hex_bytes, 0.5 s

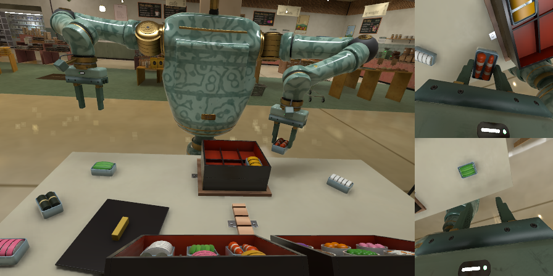R -366 235 708, 0 100 -1, -100 0 7, 52. L 280 318 691, 0 100 0, -82 0 58, 45. Base. Camera 447, 3 42 91, 100 -7 0

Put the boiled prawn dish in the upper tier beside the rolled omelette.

8008008008008008008749A1A817098087FD3C09D0800800800
